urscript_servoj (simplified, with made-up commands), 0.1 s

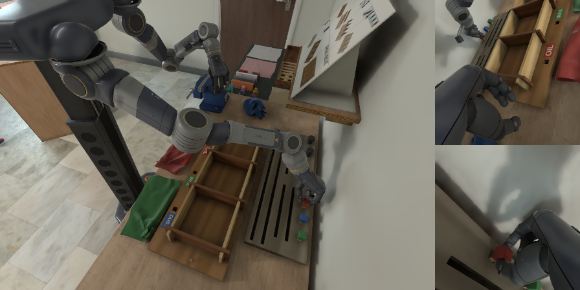R joints 20 71 -93 22 41 -49 43, 719 -390 50, -9 -34 -94, 92 -39 5, 7, tips 15 31 124, 15 63 125, 6 44 69, -10 40 61, -21 40 55. L joints 46 40 -56 109 66 -93 -31, 425 103 183, 2 -5 -100, -35 94 -5, 22, tips 16 -28 125, 24 -65 125, 7 -65 125, -10 -40 66, -21 -39 59. Torso joints 693. Base. Camera 390 -731 720, 4 68 -74, 100 -4 1
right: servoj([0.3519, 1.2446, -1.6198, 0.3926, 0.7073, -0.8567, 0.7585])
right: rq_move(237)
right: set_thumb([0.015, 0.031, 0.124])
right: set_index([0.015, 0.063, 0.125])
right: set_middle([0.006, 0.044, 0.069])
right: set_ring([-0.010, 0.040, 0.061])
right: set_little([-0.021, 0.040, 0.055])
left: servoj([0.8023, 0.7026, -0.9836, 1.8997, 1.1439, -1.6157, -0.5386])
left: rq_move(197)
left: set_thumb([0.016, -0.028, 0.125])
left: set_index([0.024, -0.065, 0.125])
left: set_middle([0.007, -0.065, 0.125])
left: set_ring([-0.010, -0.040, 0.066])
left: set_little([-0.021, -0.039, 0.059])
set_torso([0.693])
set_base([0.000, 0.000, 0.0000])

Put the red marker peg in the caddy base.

right: rq_move(255)
right: set_thumb([0.016, 0.049, 0.118])
right: set_index([0.018, 0.045, 0.118])
right: set_middle([0.006, 0.044, 0.067])
right: set_ring([-0.010, 0.040, 0.058])
right: set_little([-0.021, 0.039, 0.053])
left: set_little([-0.021, -0.039, 0.060])
set_base([0.000, 0.000, 0.0001])
